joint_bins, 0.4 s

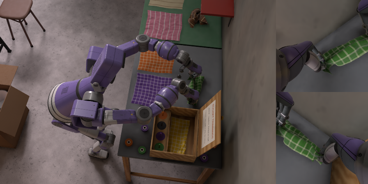R joints 122 -5 -83 53 50 -74 60, 688 104 839, 1 0 -100, 100 0 1, 0, tips 15 30 124, 20 43 123, 4 45 125, -13 47 122. L joints 115 47 -72 75 62 -65 30, 699 281 837, 1 0 -100, -100 0 -1, 0, tips 15 -32 124, 21 -46 124, 4 -45 125, -12 -47 122. Torso joints 267. Base. Camera 481 -859 2583, -7 49 -87, 99 14 -1

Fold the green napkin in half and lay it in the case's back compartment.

142 126 118 122 146 130 125 1 128 128 128 128 128 128 128 128 128 128 128 128 135 127 131 126 132 119 124 0 128 128 128 128 128 128 128 128 128 128 128 128 129 128 128 128
